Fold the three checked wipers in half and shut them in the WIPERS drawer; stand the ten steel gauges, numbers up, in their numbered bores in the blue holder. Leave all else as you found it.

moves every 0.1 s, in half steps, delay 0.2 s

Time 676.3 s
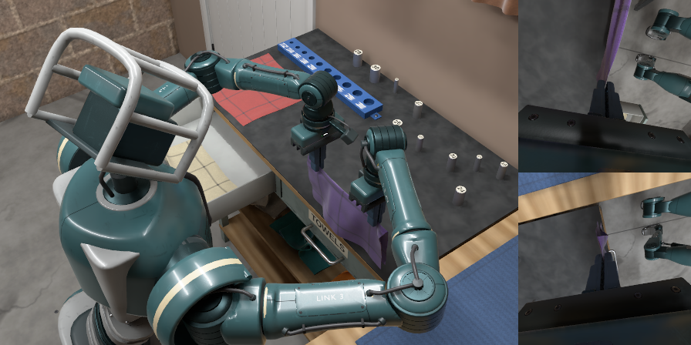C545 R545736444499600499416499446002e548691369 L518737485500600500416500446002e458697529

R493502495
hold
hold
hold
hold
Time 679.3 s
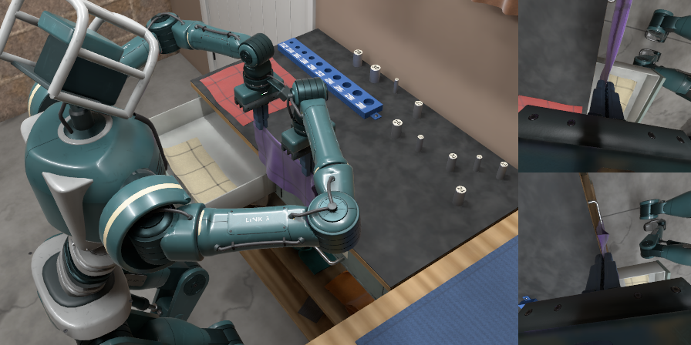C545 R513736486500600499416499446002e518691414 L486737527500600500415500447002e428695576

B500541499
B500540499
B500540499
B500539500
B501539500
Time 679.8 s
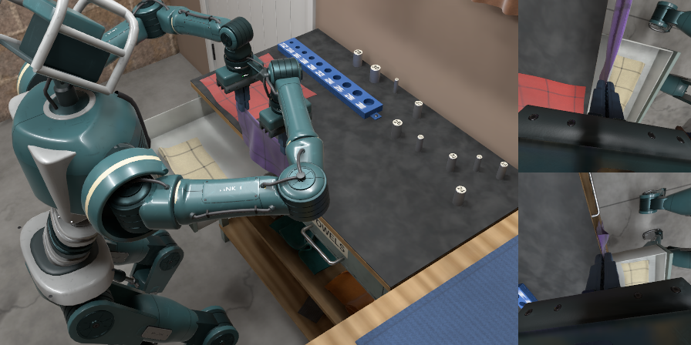C545 R502736504500600499416499447002e506691432 L475737546500600500415499447002e417695594

B501538500
B500537499
B500535499
B500534499
B500532500
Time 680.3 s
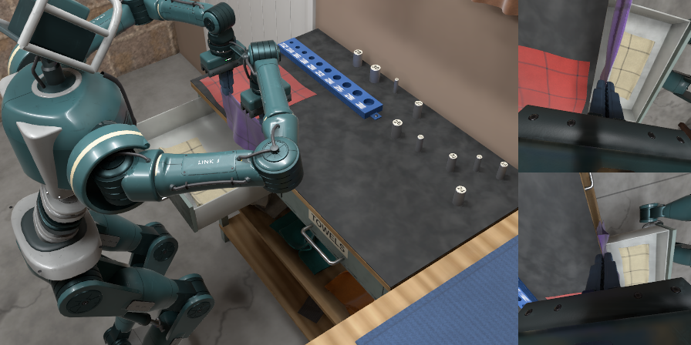C545 R491736521500600499415499447002e496691449 L464737563500600500415499447002e406695611

B500531500
B500528500
B500526499
B500524499
B501522500
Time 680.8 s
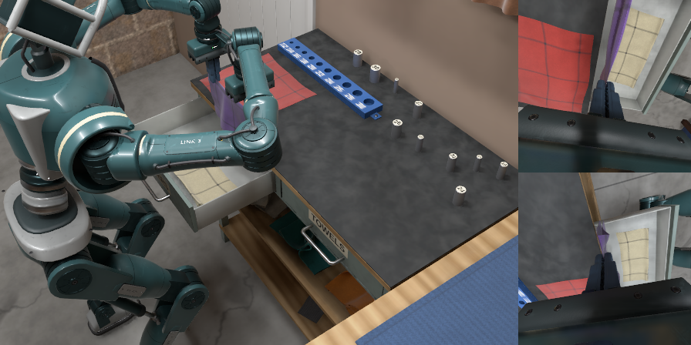C545 R482736535500600499415499447002e487691462 L456737577500600500415499447002e398695624

B501520500
B500517500
B500514500
B500511500
B500509499
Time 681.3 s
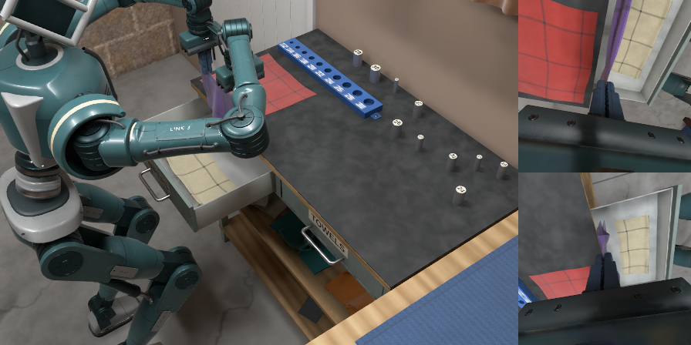C545 R477736544500600499415499447002e482691471 L450737586500600500415499447002e393695633

B500506500
B500503500
hold
hold
hold
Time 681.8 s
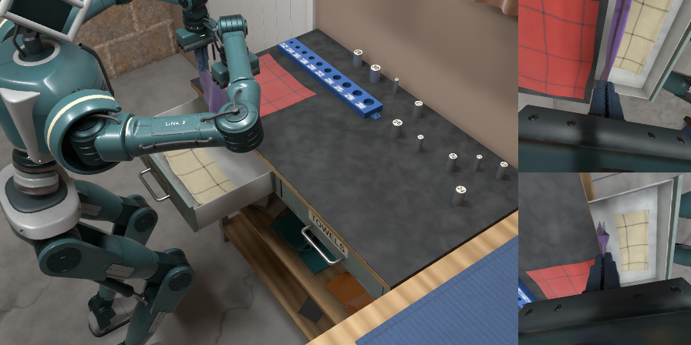C545 R475736547500600499415499447002e480691473 L448737588500600500415499447002e391695635

hold
hold
R498512502 L498512502
R497524505 L498524502
R497530505 L497530505
R497528505 L497528505
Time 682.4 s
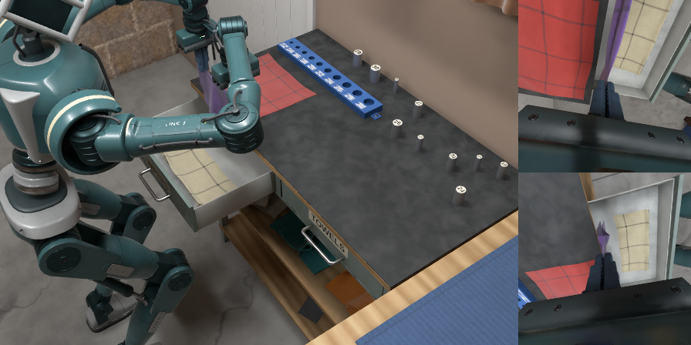C545 R475738547500600499415499447002e481692473 L448740588499600500415499447002e391697636

R497530505 L497530505
R497532505 L497532505500498500500
R496532503 L499532504
R496532503502498500500 L498534502
R497534505 L496534503
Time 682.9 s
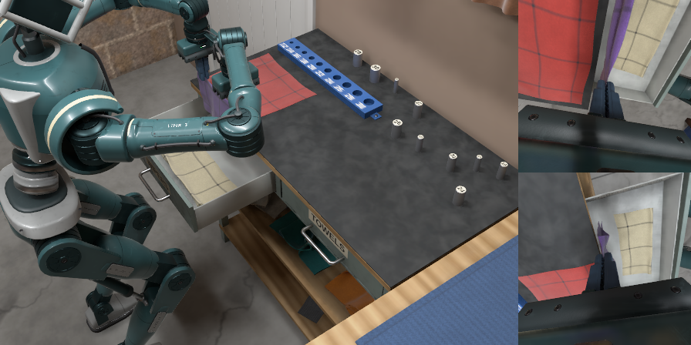C545 R474746548500600499415499447002e481696474 L447748590499600500416499446002e390701637

R498536502 L497534505
R498534502 L496536503
R498534502 L498536502
R496536503 L498536502
R496538503 L496536503502498498500
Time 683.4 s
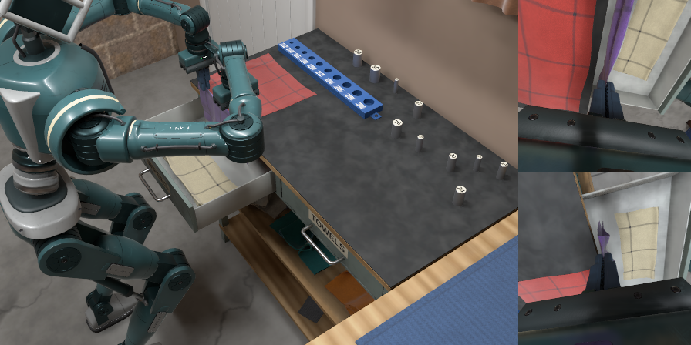C545 R473755549500600500416500446002e481701474 L447757590499600500415499447002e388706637

R496538499 L494536499
R493538497 L491538498500500500500
R491538496 L491538496e496512501
R489536494 L489538494
R486534491 L486534493
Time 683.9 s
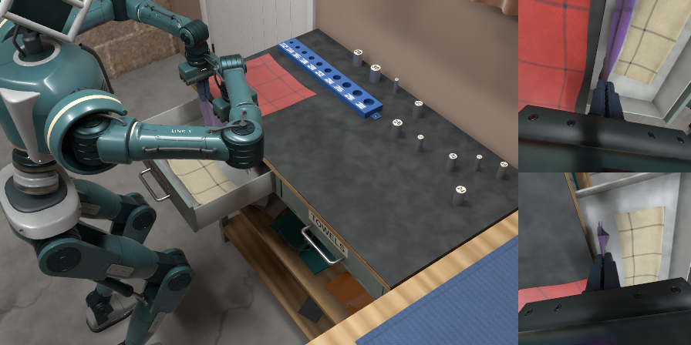C545 R472766549500600500416500446002e481705475 L445767590500600500416500446002e387711638

R484532491 L484532491
R482530489 L482530489
R479528488 L479528488
R476526484 L477526486
R474526483 L474526485
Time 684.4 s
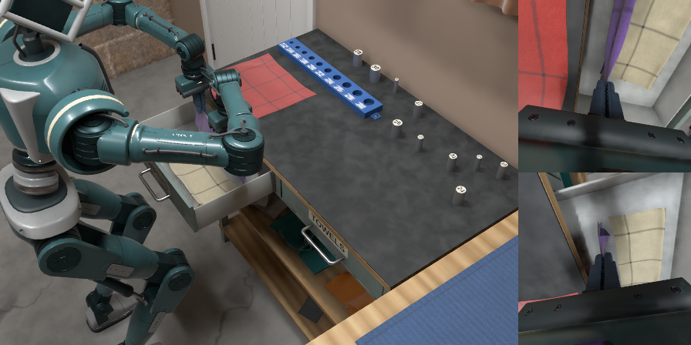C545 R467774546500600500416500446002e480709473 L440775587500600500416500446002e385715638

R474524483 L474526483
R474524483e498506492 L474526483
R474526483 L474524483
R474524483 L474524483
R474524483 L476524484
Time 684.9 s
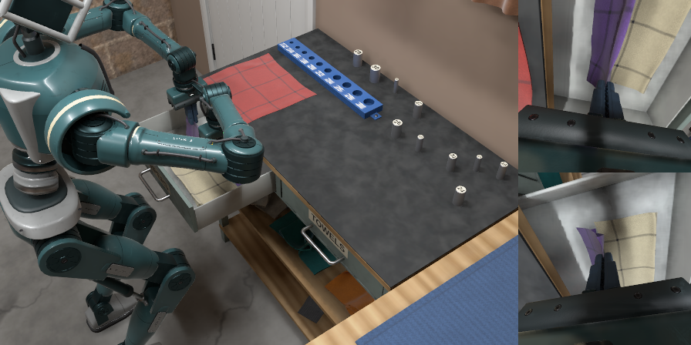C545 R460781542500600500416500446002e480712471 L433782583500600500416500446002e383719638

R477524486 L477524486
R479524486 L477524486
R479524486 L477526486
R479524486 L479524488
R479522486 L479522488
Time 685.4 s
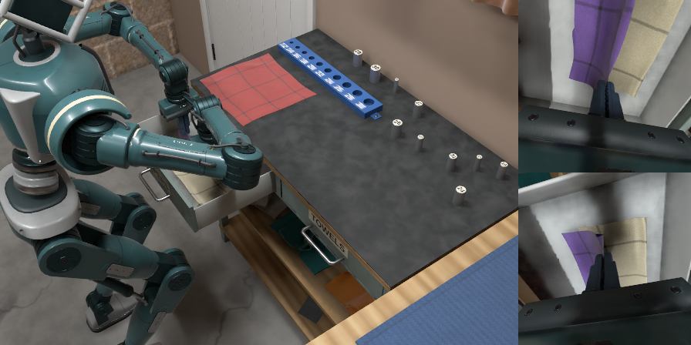C545 R454787538500600500416500446002e479716469 L427789579500600500416500446002e381723638

R479522486 L479522488
R479522486 L481522487
R481520487 L481522487
R481520487 L481520487
R481520487 L481518487e501506496
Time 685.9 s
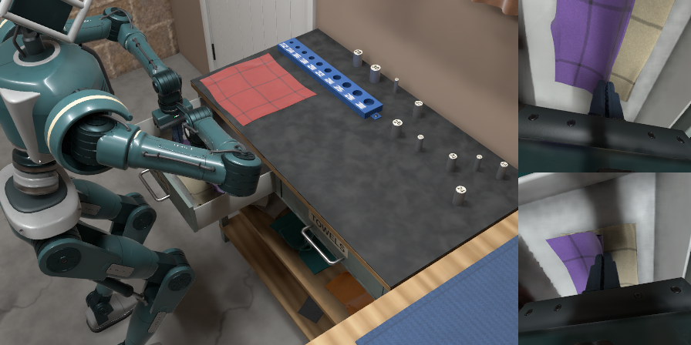C545 R448793534500600500416500446002e478719468 L422795575500600500416500446002e380727637

R484516489 L484518489
R489510494 L491510494
L495504497
hold
hold
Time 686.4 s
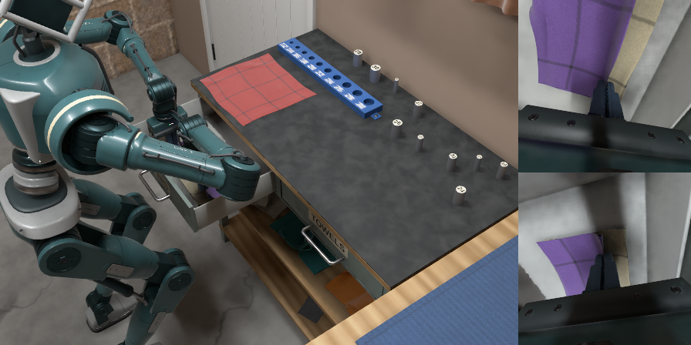C545 R445797532500600500416500446002e477722467 L418798573500600499416500446002e380729637

R500498498500500500516 L498500500502498500516
R497498496 L496500499
R493500495 L493500495
R489500494 L491500494
R488500492 L488500492
R488498492 L488498492
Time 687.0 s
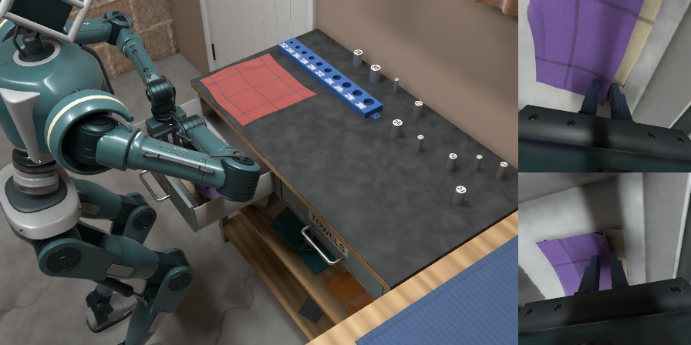C545 R444797531500600500416500446018e477722467 L417798573500600500416500445018e380729636

R488498492 L488496492
R491494494 L491494494
R493488495 L493488495
R498476498 L498476498
R502460502 L502460502
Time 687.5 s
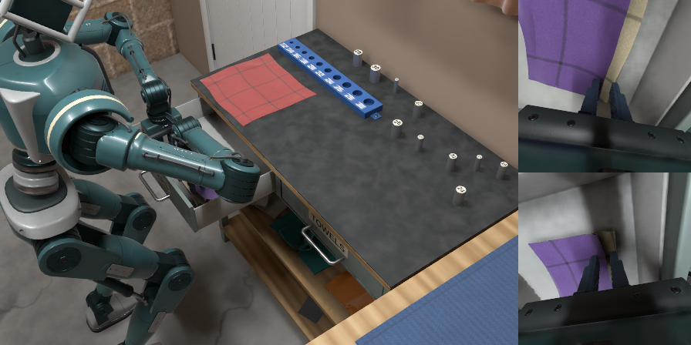C545 R441796529500600500416500446018e477722466 L415797571500600500416500446018e380729636

R507450505 L507450505
R507466503e506476501 L505464503
R502488502
R500498500
hold
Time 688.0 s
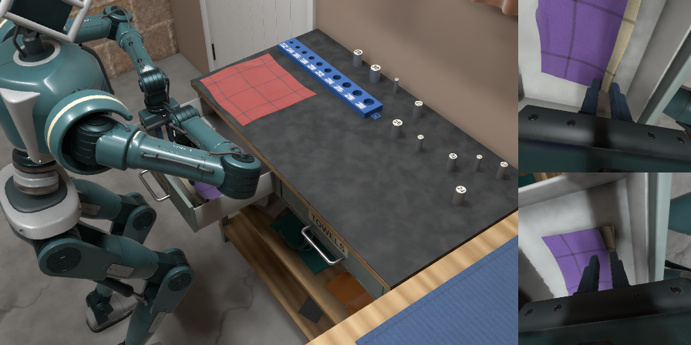C545 R442787530500600500416500446018e478717466 L415788571500600500416501446018e381725638

R502496502500500500526 L502496502500500502526
R506476507 L506476509
R513452516 L512452518
R517440523 L517440525
R522440526 L520440529500502500500
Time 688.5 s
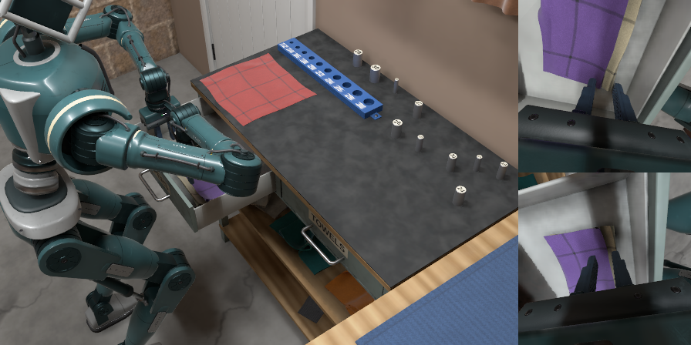C545 R443783531500600500416500446033e479715466 L416785572499600501416500445037e381722639

R524446530500498500500 L523446532
R529450535 L526450538
R533454544 L531454543
R537458550 L537456550
R540462557 L542460557498500500500e486468513
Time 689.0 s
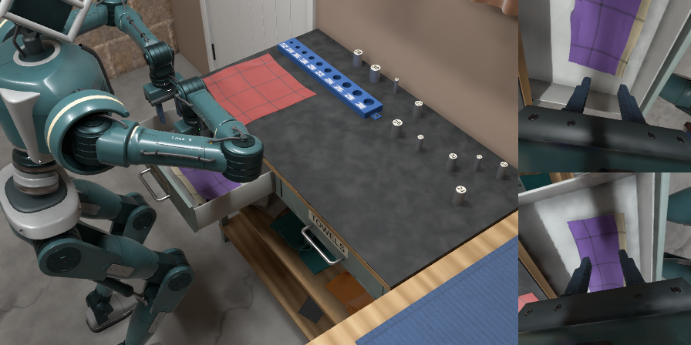C545 R449768539500600500416500446044e480707472 L422770581500600501416500446044e378714642

R545464560 L547464560e490470510
R550470563 L550470563
R550476565 L551474563
R552480565 L551480563
R552484565 L551484563
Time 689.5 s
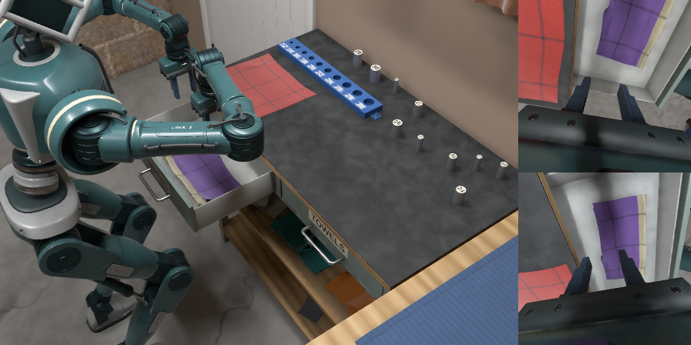C545 R461759555500600500416499446044e481703484 L434760597499600500416499446044e376707645

R551488563 L551488563
R551490563 L553488563
R553492561 L553490561
R553494561 L553492559e524490487
R555496558 L552496557e527488484
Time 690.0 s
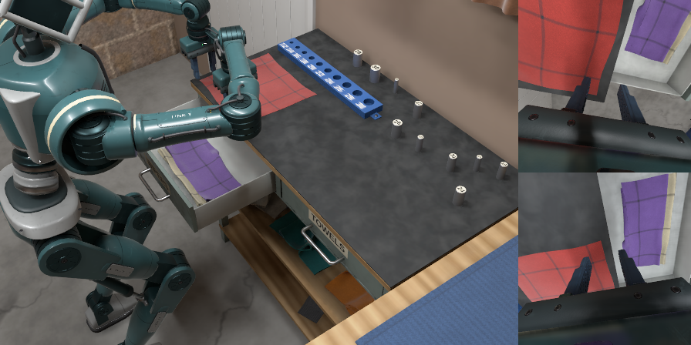C545 R475755572499600500416499446044e478702498 L448757614499600500416499446044e380705643

R554500554502500498500 L554500554e533490479
R551504551 L553504549
R548508547 L550506545
R548512543 L548510543
R545512540 L544510538
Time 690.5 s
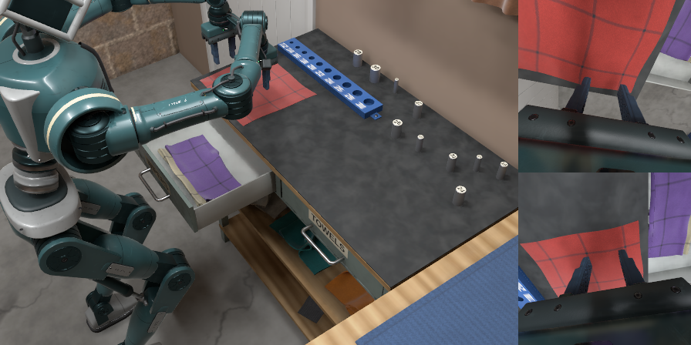C545 R488754586500600500416500446044e472700515 L462756628498600500416499446044e389703637

R527508525 L527506523502500498500
R510504508
hold
hold
hold
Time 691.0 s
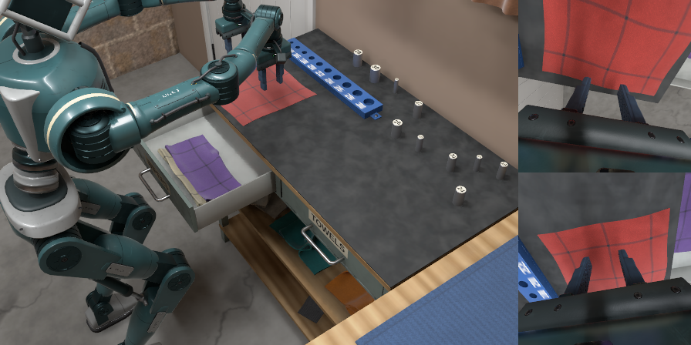C545 R496756593500600500416500446044e467701523 L469758635499600500416499446044e394703633

hold
R500512500 L502512500
R500524498 L502524498
R502534498 L502532498498500500500
R502534498 L500532498
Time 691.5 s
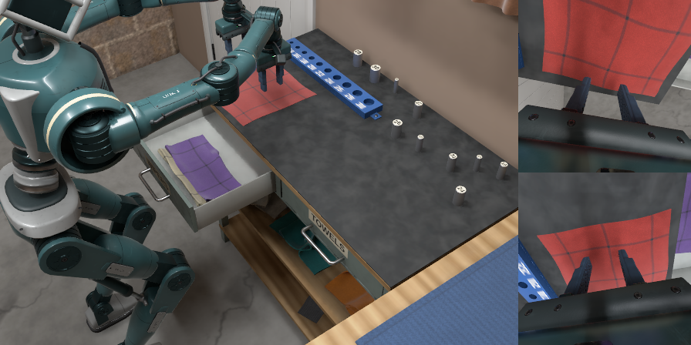C545 R496759592500600500416500446044e467702523 L469760635499600501416500446044e394705632

R500536498 L502532498500500498500
R500534498500502500500 L501532496
R500532498 L500532498
R500528498 L502526498
R500518500 L500516498
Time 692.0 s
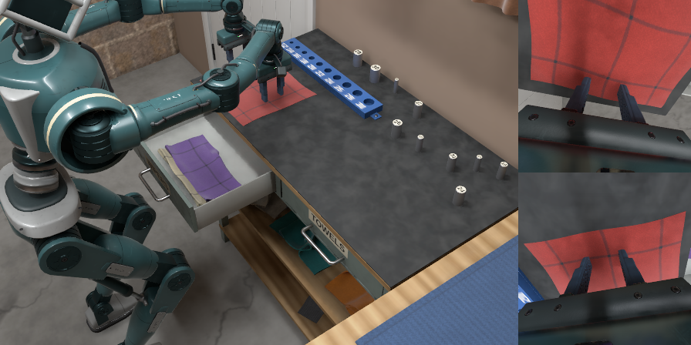C545 R496768592500600500416500446044e467707523 L469769634500600500416500446044e394709632

L500506500
hold
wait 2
R500502500 L500502500
R500504500 L500504500
R500508500 L500506500
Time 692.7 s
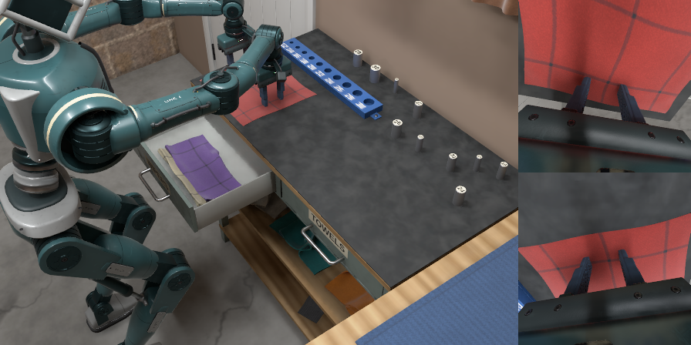C545 R496770592500600500416500446044e466708523 L469771634500600500416500446044e394710631

R500508500 L502508500
R500506500 L500508500
R500508500 L500508500
L500508500
hold
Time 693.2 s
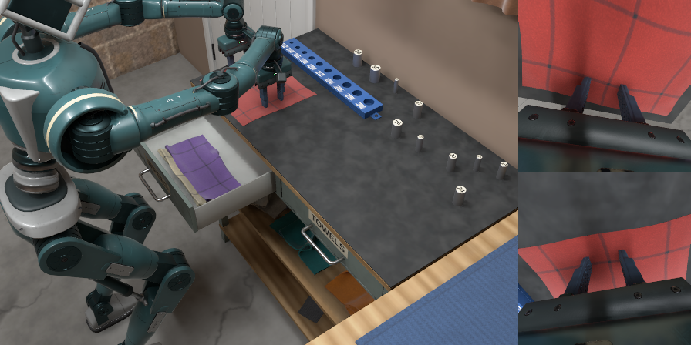C545 R496771592500600500416500446044e466708523 L469773634500600500416500446044e395711631

L500510500
R500508500500500500493 L500510500500500500493
L500508500
hold
hold
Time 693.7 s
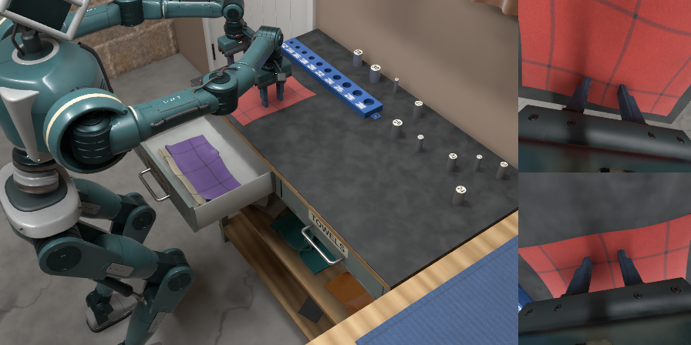C545 R495771592500600500416500446038e466708523 L469773634500600500416500446038e395711631

R502508500500500500495 L500508502500500500495
hold
R502506500500500500493 L500508502500500500493
hold
R502508500500500500495 L500510502500498500494
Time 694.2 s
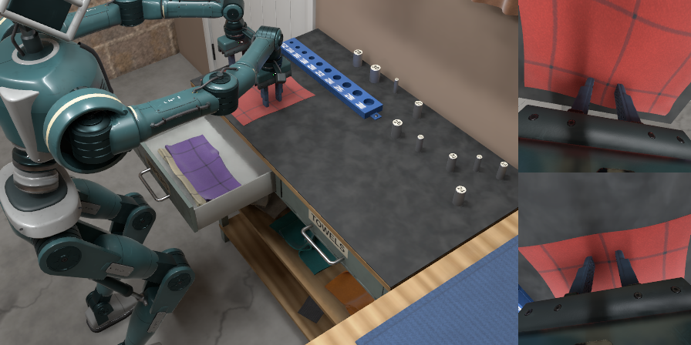C545 R495771592500600500416500446028e466708523 L469773634500600500416500446029e395711631

hold
R502508500500500500493 L500508502500500500494
hold
R502508500500500500494 L500508502500500500493
hold
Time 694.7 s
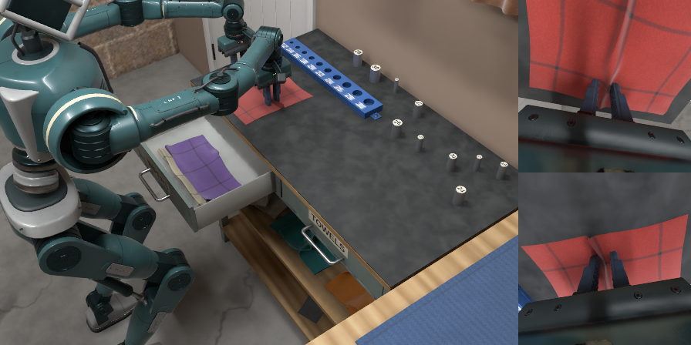C545 R495771592500600500416500446019e466708523 L469773634500600500416500446019e395711631

R502506500500500500493 L500510502500500500493
R502508500500500500493 L500510502500500500493
R502508500
L498508502
hold
hold
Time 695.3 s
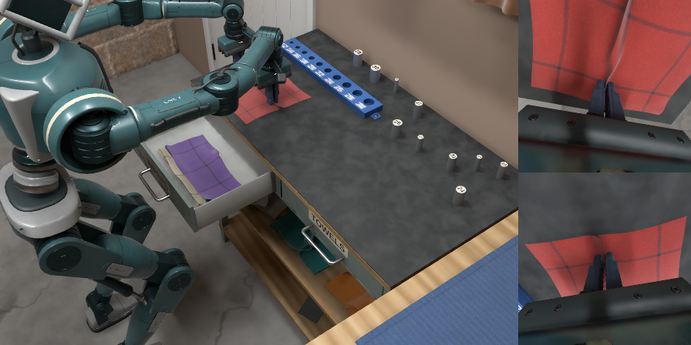C545 R496771592500600501416501446006e466708523 L469773634500600500416500446004e395711631

L500510502
hold
hold
L500508502
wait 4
L500510502
R502510500
hold
L500508502
R500508500
L500510502
hold
hold
L500508502
hold
hold
hold
L500510502
hold
hold
R502510500 L500508502
hold
L500510502500500500495
R500508500
hold
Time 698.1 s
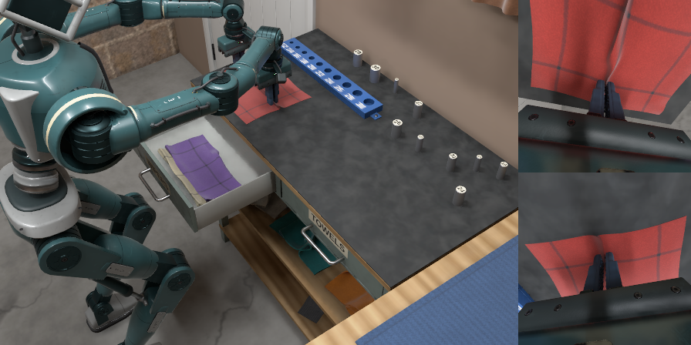C545 R496771592500600501416501446006e466708523 L469773633500600500416500446002e395711631

hold
L500508502
hold
hold
hold
L500510502
hold
hold
R502510500 L500508502
hold
hold
R500508500 L500510502
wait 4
L500508502
hold
hold
hold
R502496500498500502500 L500494502
R502480502 L500480500
R502466502500500500495 L498466500
R500458502500500500500 L498460498
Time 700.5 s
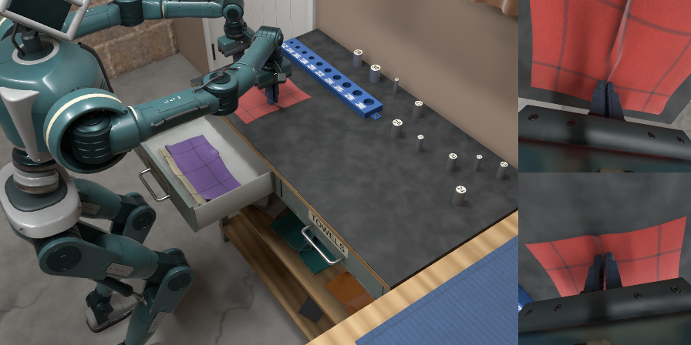C545 R496770592500600500416499446004e466707524 L470772634500600500416500446002e394710632

R500458500 L498458500498500502500
R500458500 L500458500
R500456500 L500454498
R500454500 L500454498
R500454500 L498454500
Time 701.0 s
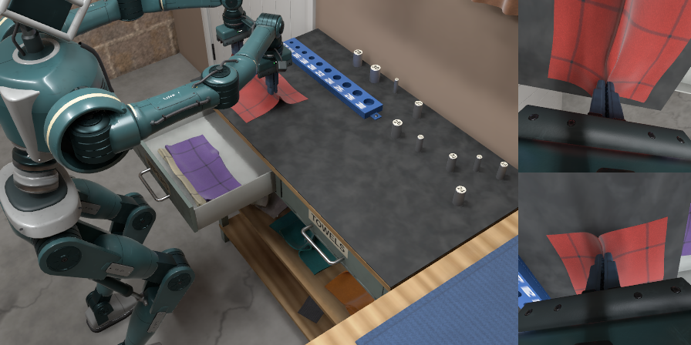C545 R496759592499600500416499446002e467702523 L469761634500600499416499446002e394705632

R500454498 L498456500
R498456498 L498458500
R498458498 L498458498
R495460495 L494460493
R489462486 L489460486
